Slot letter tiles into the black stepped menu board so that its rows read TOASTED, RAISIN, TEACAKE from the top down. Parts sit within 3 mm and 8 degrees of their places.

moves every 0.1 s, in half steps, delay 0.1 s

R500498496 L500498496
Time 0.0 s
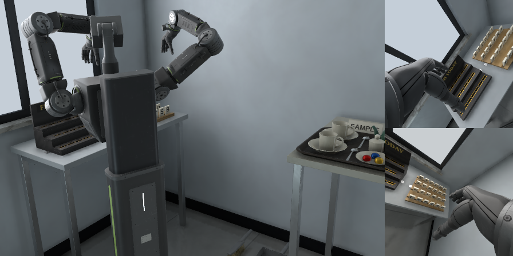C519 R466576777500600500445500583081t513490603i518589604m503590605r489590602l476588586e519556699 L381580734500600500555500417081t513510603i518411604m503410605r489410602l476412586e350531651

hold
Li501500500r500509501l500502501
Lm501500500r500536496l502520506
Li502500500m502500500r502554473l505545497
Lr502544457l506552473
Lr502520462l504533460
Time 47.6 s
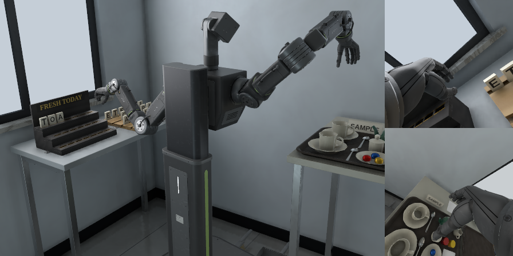C519 R651576658500600500570500571081t513490603i518589604m503590605r489590602l476588586e587556591 L369647807463589526573545450021t512477604i520444605m505444605r492466555l482467550e439662735

L566528626
L566526626
L566528626502502502500e524484571
L566526628e522478571
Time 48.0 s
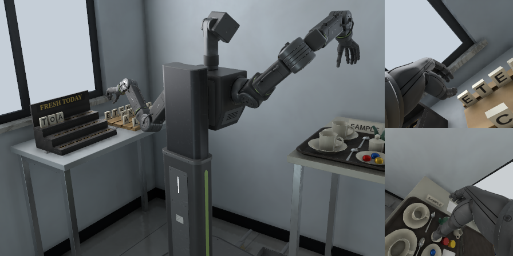C519 R651576659500600500570500571081t513490603i518589604m503590605r489590602l476588586e587556591 L379651827462589527573546449021t512477604i520444605m505444605r492466555l482467550e443661747

L566528626
L564528626
L566532624500502500500
L564532620
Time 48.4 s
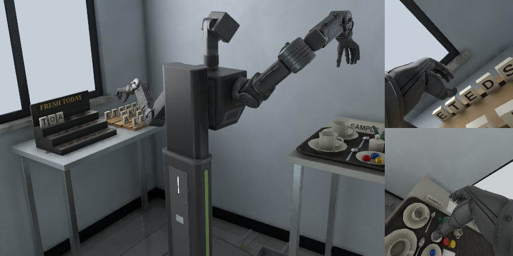C519 R651576659500600500570500571081t513490603i518589604m503590605r489590602l476588586e587556591 L390656848461588527572547449021t512477604i520444605m505444605r492466555l482467550e448657759

L559534604
L551532586
L540526563
L527520541
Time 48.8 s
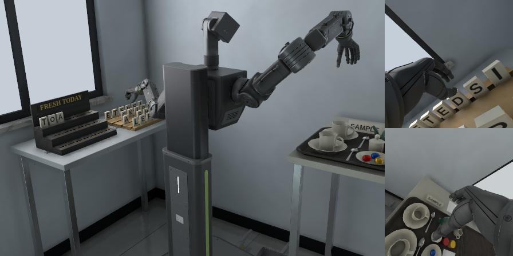C519 R651576659500600500570500571081t513490603i518589604m503590605r489590602l476588586e587556591 L400661866461588527572547449021t512477604i520444605m505444605r492466555l482467550e453651771

L515510522
hold
L502502502
hold
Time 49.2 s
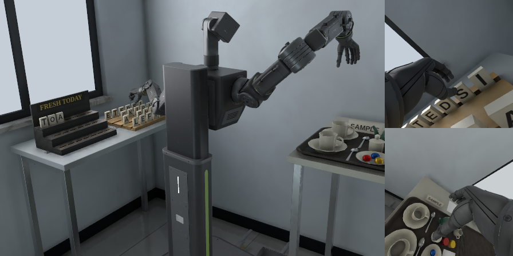C519 R651576659500600500570500571081t513490603i518589604m503590605r489590602l476588586e587556591 L403664871461588527572547448021t512477604i520444605m505444605r492466555l482467550e455648774

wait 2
L500498498
hold
L498496496
L498498494
hold
L500498496
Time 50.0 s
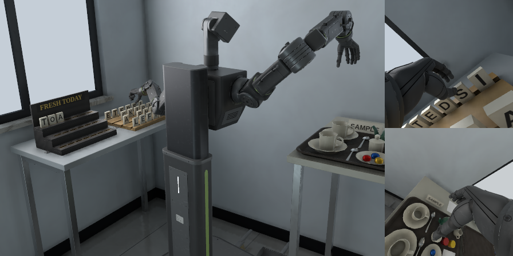C519 R651576659500600500570500571081t513490603i518589604m503590605r489590602l476588586e587556591 L403664871462588527572547448021t512477604i520444605m505444605r492466555l482467550e455648774

hold
hold
L500510498
L500522498t500499501i500503500m500503500
L500534498t500497501i500505500m500505500
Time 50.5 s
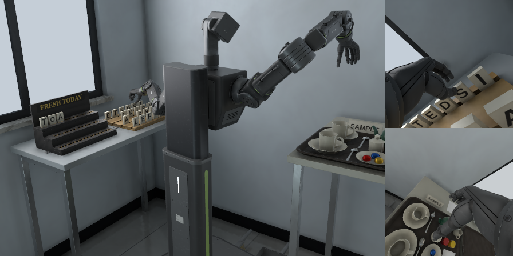C519 R651576659500600500570500571081t513490603i518589604m503590605r489590602l476588586e587556591 L403664871462588527572547448021t512477604i520444605m505444605r492466555l482467550e455649774

L500536498t500496500i500505500m500505500
L500530498t500495500i500505500m500505500
L500518498t500495500i500505500m500505500
Lt500495500i500505500m500505500
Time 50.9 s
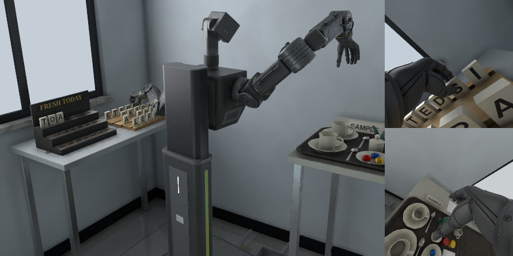C519 R651576659500600500570500571081t513490603i518589604m503590605r489590602l476588586e587556591 L403670871462588527572547448012t512474605i520449605m505449605r492466555l482467550e456649774

Lt500499499i500502499m500501499
Lt501493498i499504499m499503498r500500499
L498500500t502487495i499506497m499506496r500500497l500500498
L498488500t502483494i498508497m499508496l501500498
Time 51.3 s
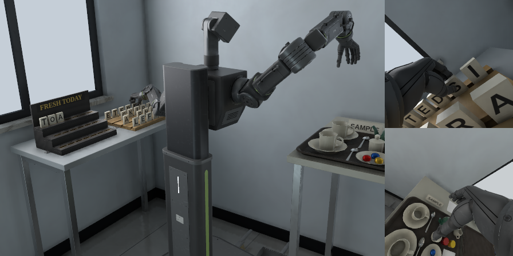C519 R651576659500600500570500571081t513490603i518589604m503590605r489590602l476588586e587556591 L403671871462588527572547448009t512472605i520451606m506451606r492466555l482467550e456650774

L498470498
L498438498i498508497r500500498l501500498
L496412494r500500498
L489396476m500507497r500500498l500500498e478492497
